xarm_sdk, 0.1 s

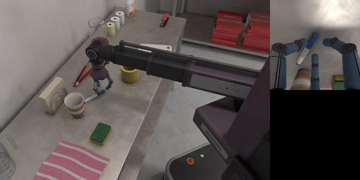R 544 506 849, 0 0 -100, -97 -23 0, 40, tips 0 -28 147, 24 14 147, -24 14 147. Camera -273 678 1693, 63 -28 -73, -41 -91 0
arm.set_servo_cartesian([543.9, 506.2, 849.2, 180.0, 0.1, -76.6])
arm.set_gripper_position(238)
arm.move_thumb(0.0, -28.0, 146.8)
arm.move_index(24.3, 13.9, 146.9)
arm.move_middle(-23.9, 13.9, 147.0)

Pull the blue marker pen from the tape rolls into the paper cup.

arm.set_servo_cartesian([543.9, 506.3, 829.1, 180.0, 0.1, -76.6])
arm.set_gripper_position(236)
arm.move_thumb(0.0, -28.3, 146.8)
arm.move_index(23.8, 13.8, 146.9)
arm.move_middle(-23.9, 14.0, 146.9)
